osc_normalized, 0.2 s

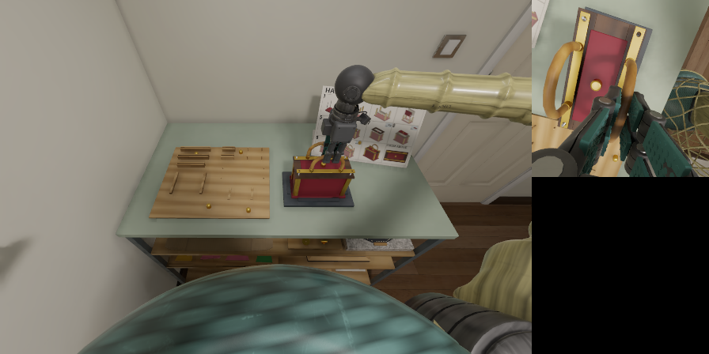R 566 -299 236, -1 0 -100, -98 17 1, 11. Base. Head -10 51. Camera 125 -14 727, 62 -11 -78, -17 -99 0

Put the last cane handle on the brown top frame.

[0.004, 0.001, -0.021, 0.001, 0.000, 0.014, 0.99, 0.000, 0.000, 0.000, 0.000, 0.000]
